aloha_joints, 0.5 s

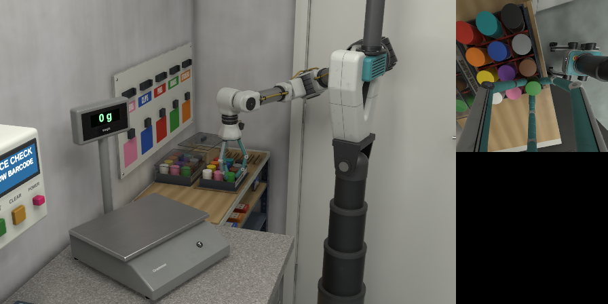R joints 61 28 -84 111 64 -91 -71, 481 -16 67, -1 2 -100, -88 47 2, 31, tips 0 -19 199, 20 12 200, -20 12 199. Torso joints 505. Base. Camera -602 1605 878, 52 -78 -35, -83 -56 0
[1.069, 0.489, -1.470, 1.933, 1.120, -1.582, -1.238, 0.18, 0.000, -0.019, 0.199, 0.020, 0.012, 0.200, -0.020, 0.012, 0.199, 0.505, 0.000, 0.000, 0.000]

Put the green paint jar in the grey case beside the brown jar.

[1.101, 0.502, -1.445, 1.946, 1.163, -1.608, -1.263, 0.27, 0.000, -0.030, 0.199, 0.028, 0.017, 0.200, -0.029, 0.017, 0.199, 0.505, 0.000, 0.000, 0.000]
